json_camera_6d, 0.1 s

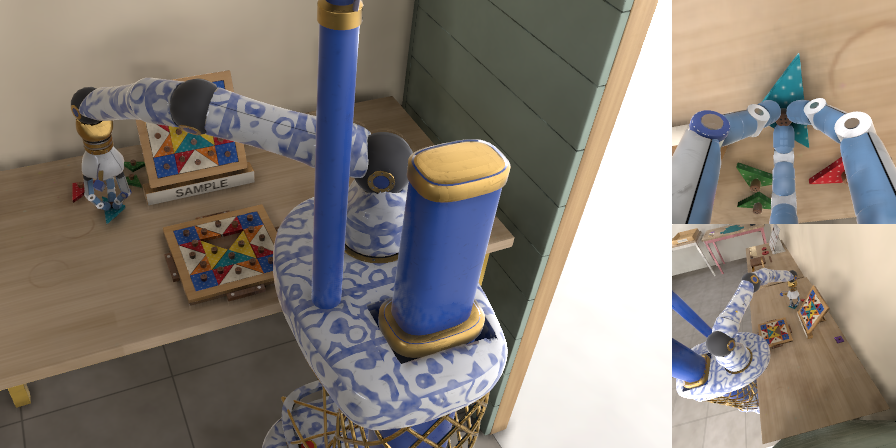R -505 -49 1626, -3 76 65, -94 -25 24, 9, tips 0 -12 146, 10 6 146, -12 7 146. Base. Camera 1107, 4 -74 -67
{"arm": {"position": [-0.505, -0.049, 1.626], "rotation": [-0.343, 0.603, -0.720, -0.939, -0.248, 0.240], "gripper": 0.009, "thumb": [0.000, -0.012, 0.146], "index": [0.010, 0.006, 0.146], "middle": [-0.012, 0.007, 0.146]}, "base": [0.000, 0.000, 0.000]}

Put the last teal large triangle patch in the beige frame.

{"arm": {"position": [-0.496, -0.058, 1.606], "rotation": [-0.400, 0.587, -0.704, -0.916, -0.285, 0.283], "gripper": 0.000, "thumb": [0.000, -0.003, 0.141], "index": [-0.003, -0.003, 0.138], "middle": [0.000, -0.001, 0.139]}, "base": [0.000, 0.000, 0.000]}
